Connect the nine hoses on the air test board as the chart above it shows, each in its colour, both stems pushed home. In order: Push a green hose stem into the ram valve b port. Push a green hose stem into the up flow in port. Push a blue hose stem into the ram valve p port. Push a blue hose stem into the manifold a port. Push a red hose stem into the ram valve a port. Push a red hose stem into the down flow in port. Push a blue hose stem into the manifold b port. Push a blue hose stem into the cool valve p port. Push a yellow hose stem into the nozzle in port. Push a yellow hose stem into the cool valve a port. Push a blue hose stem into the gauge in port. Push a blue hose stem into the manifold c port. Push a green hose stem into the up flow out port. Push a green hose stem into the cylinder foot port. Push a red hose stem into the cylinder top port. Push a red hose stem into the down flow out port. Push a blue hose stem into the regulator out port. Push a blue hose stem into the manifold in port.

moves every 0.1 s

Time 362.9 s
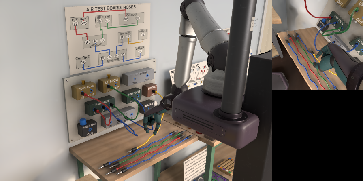C520 R519656540494599485407500536010t515529625i515564626m507544574r490540566l478539559e560517549

R489525489484520508500
R488524491485520509500
R487523494485520510500
R486522497486520510500
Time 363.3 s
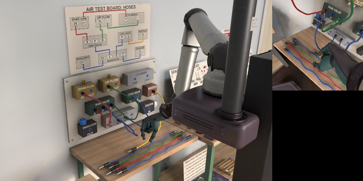C520 R514663537481594471417500555010t515529625i515564626m507544574r490540566l478539559e565530554

R485521502486520511500
R483519507487521512500
R480519514488520512500
R478518520489518512500
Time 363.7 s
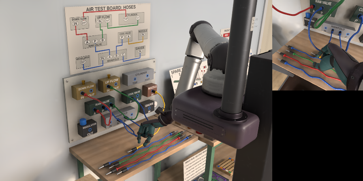C520 R508669539463586464430500572010t515529625i515564626m507544574r490540566l478539559e572543557

R477517525491515510500
R479514526494511507500
R485510519497507504500i500501500l501500500
Ri500502500
